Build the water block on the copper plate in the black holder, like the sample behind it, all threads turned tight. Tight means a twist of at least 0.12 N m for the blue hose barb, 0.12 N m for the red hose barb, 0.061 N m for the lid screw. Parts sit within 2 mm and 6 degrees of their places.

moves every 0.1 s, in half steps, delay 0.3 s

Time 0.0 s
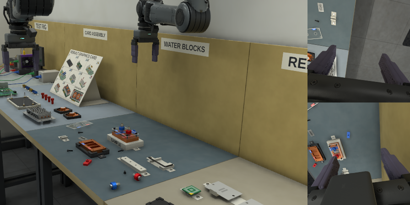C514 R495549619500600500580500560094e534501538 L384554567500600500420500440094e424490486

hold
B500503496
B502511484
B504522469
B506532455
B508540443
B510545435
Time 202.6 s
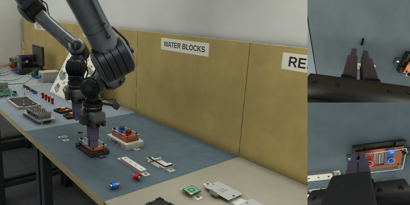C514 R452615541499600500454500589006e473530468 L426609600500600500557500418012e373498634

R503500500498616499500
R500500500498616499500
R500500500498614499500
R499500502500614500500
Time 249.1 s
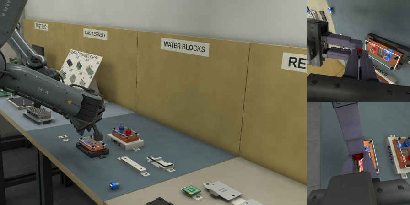C514 R444602544476566571575466557021e403529454 L441597545562566458477567571009e348515619

hold
hold
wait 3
R500496497497502500500
R506484484495506503500
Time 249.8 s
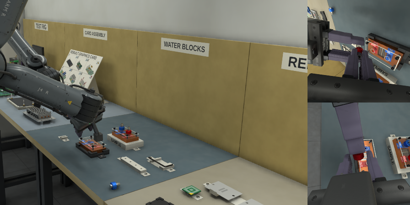C514 R444602544476566571575466557035e403529454 L441597545562566458477567571009e347515619

R512474468489512509500 L500500500
R525480447476524519500 L506500502502494513500
R534490434463538526500e500498484 L516502506506490527500
R545504425458548530500e509500478 L526506507508484539500
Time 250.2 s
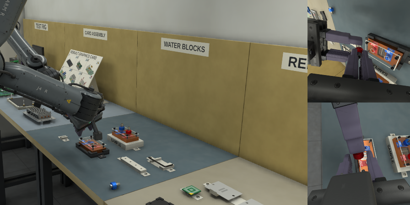C514 R445600541477568570578469555035e401528452 L441597545562566458477567571009e347515619

R550516419456552528500 L533510508512480547500
R553520419459556525500 L536512508515476550500
R552520420459560522500 L535514509517474550500
R549520418459560520500 L529518507520474550500
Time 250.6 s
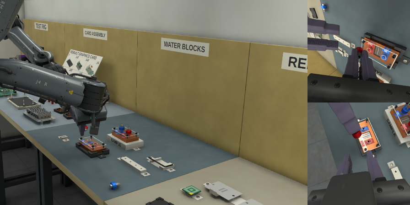C514 R453599526482581555594498533035e402528449 L445598546549580466456556570009e358518618

R550518419460560515500e509506502 L524520506523472547500e612534418
R552518420462562509500e507504492 L517520505521474540500e602524417
R550520419462564507500e502500489 L507522501519478533500
R545520422465564504500 L500520500514486523500
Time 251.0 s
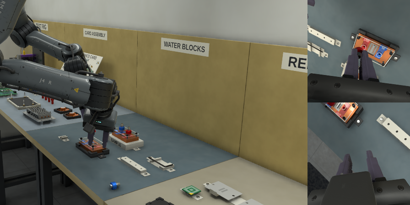C514 R464603509488593535597517486035e404529451 L452602548521597485428526564009e380525605

R543518426469560499500 L498516499508494512500
R536514438476548497500 L498514499503498505500
R528510456481536497500 L500514500
R518506473487524497500 L500510500
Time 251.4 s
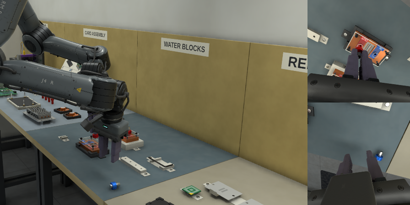C514 R475607491496599512578511438035e405529446 L454606548502600499417502555009e393527593

R512504484493514496500
hold
R500500497
hold
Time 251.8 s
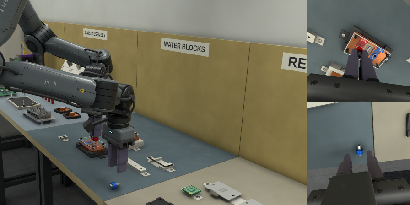C514 R480609483499600500560501420035e409528439 L454608548501600500416501555009e393527593

hold
hold
L502500501
L502500504
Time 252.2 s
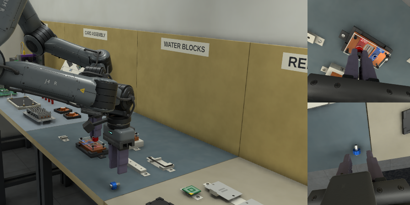C514 R480609482500600500560500420035e409528439 L453608548501600500416501555009e393527593

L500502503
L500508500e492506493
L500510500e489510488
R500500500 L500510500e489508491
L500510500
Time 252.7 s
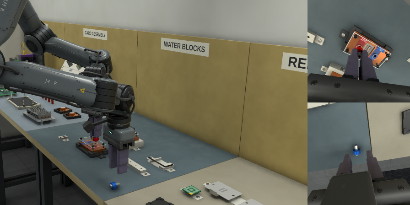C514 R481609482500600500560500420035e409528439 L454609549501600500416501555009e392528592

L500508500
L500500500
hold
hold
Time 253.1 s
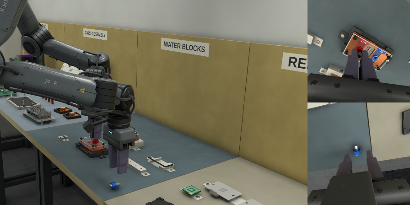C514 R480609482500600500560500420035e409528439 L454610548501600500416501555009e391529591

hold
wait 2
L500504500500548500500
L500506500500598500500
L500506500500616500500
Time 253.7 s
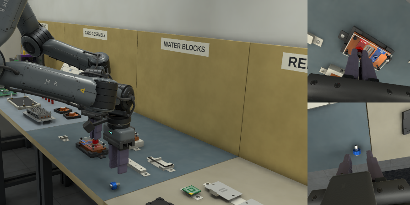C514 R481609482500600500560500420035e409528439 L454610548501600500416501555009e391529591

L500506497501618498500e544466531
L500506497501618498500
L501506496500618500500
L501506498500618500500
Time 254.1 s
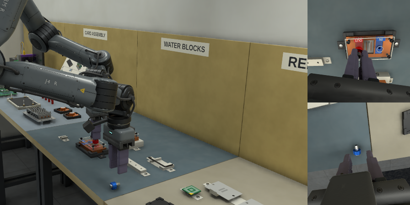C514 R480609482500600500560500420035e409528439 L454610548500600499481501598009e399522597

L501506498501618498500e542462516
L501506498501618498500
L498506499501618498500
L498506499500620497500
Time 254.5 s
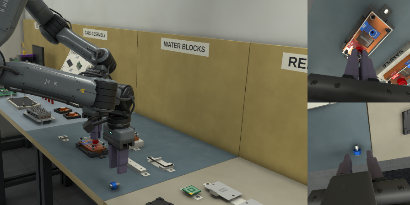C514 R480609482500600500560500420035e409528439 L454610548500600499564500577009e408515602

L498506499500620500500e543460503
L498506499501618498500
L498506499501618498500
L498506499500618500500
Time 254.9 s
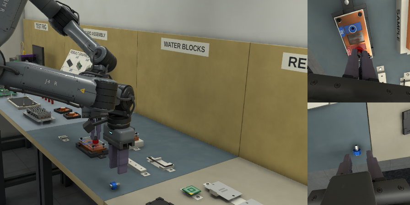C514 R480609482500600500560500420035e409528439 L454611548500600499600500499009e417506603

L500506500500620500500e540456488
L500506500500620500500
L500506500500618497500
L500506500500618497500e523474489
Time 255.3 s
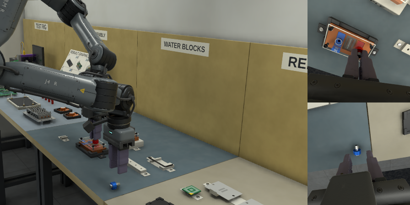C514 R480609482500600500560500420035e409528439 L453611548500600500562500422009e425497602

L500506500501618498500e505498494
L500506500500620500500e498504499
L500506500500620500500e497504500
L502506501500618500500e500502497
